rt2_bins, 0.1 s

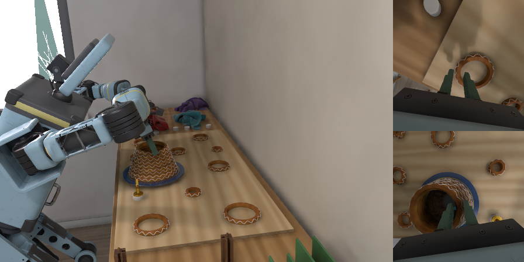R 444 -57 138, 34 6 -94, 18 -98 0, 24. L 391 408 54, -1 0 -100, 33 -94 -1, 24. Base. Camera 410 -1366 652, 14 94 -32, 99 -16 -4

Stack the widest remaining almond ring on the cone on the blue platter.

0 132 123 131 128 129 124 201 128 128 128 128 128 128 200 128 128 128
